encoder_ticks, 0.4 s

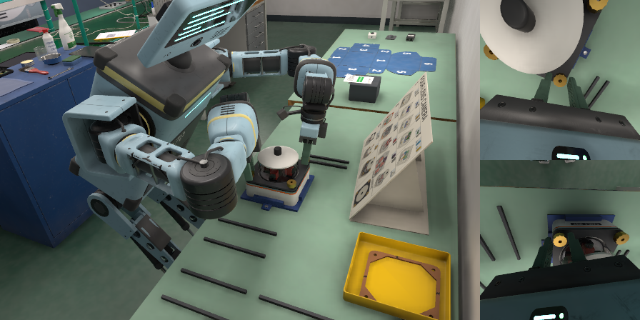R joints 124 27 -86 134 -92 89 97, 342 -56 86, 9 8 -99, -18 98 6, 31. L joints 121 25 -85 100 97 -92 -99, 477 59 86, -10 -8 -99, -10 99 -7, 32. Torso joints 336. Base. Camera 668 -869 700, -33 77 -55, 93 35 -7
3456,2350,1065,3573,1000,3065,3152,31,3427,2328,1081,3184,3152,1003,923,32,336,0,0,2048

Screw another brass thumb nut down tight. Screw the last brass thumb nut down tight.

3468,2352,1055,3573,1006,3054,2536,31,3450,2330,1055,3185,3167,1023,1536,32,336,0,0,2048
